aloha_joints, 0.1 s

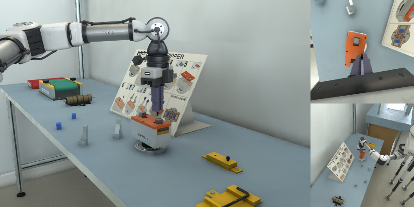R joints -60 103 85 96 -103 -93 -152, 752 97 924, 0 0 -100, 90 43 0, 8. Torso joints 555. Base. Camera 263 -594 1141, 55 80 -24, 82 -57 0
[-1.051, 1.796, 1.485, 1.682, -1.803, -1.628, -2.659, 0.08, 0.555, 0.000, 0.000, 0.000]

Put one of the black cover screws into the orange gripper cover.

[-1.052, 1.783, 1.496, 1.690, -1.789, -1.617, -2.662, 0.00, 0.555, 0.000, 0.000, 0.000]
